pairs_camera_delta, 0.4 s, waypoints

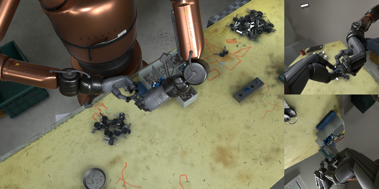R -19 9 869, 79 57 -22, 59 -63 51, 0, tips 14 32 90, 16 46 91, 5 37 61, -9 34 54. L -8 20 876, -48 13 87, 61 -66 44, 0, tips 13 -31 105, 13 -50 106, 6 -37 57, -8 -35 50. Camera 913, -6 -47 -88

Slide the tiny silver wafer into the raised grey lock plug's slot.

R: position x=+3 y=+0 z=-2 rotation rx=-2.7 ry=+3.1 rz=-2.1 thumb thumb_x=+0 thumb_y=+1 thumb_z=+0 index index_x=+0 index_y=-1 index_z=+0 middle middle_x=+0 middle_y=+0 middle_z=+1 ring ring_x=+0 ring_y=+0 ring_z=+1 | L: position x=+0 y=+0 z=+0 grip=+1 thumb thumb_x=+1 thumb_y=-5 thumb_z=-2 index index_x=+1 index_y=+5 index_z=-1 middle middle_x=+0 middle_y=+0 middle_z=+0 ring ring_x=+0 ring_y=+0 ring_z=+0
